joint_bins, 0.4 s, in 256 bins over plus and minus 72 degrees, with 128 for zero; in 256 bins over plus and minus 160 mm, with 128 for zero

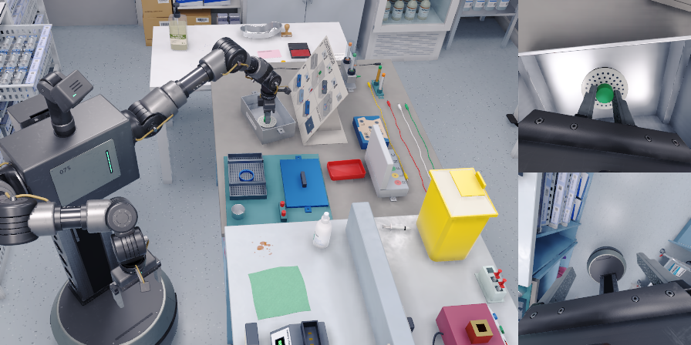R joints 124 8 -113 83 -77 35 162, 555 -100 253, 0 0 -100, 0 -100 0, 110. L joints -6 111 -90 70 8 41 -33, 68 849 28, 0 0 -100, 79 -61 0, 28. Torso joints 722. Base. Camera 1319 -424 1532, -49 49 -72, 68 74 4

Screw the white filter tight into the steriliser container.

128 128 128 128 128 128 128 255 106 127 130 126 154 125 61 0 128 128 128 128
